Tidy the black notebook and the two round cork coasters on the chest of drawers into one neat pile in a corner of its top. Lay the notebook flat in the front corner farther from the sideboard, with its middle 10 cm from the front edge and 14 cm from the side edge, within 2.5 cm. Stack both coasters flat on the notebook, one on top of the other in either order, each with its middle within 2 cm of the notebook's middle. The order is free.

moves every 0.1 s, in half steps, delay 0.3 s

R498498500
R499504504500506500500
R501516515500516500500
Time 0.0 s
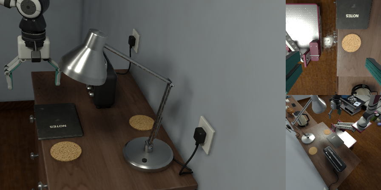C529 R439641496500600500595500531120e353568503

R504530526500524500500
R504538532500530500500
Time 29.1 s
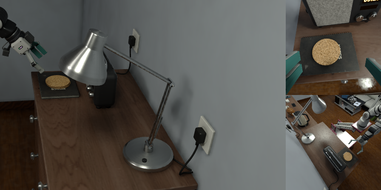C529 R424671592564574521523508403120e317574557

done
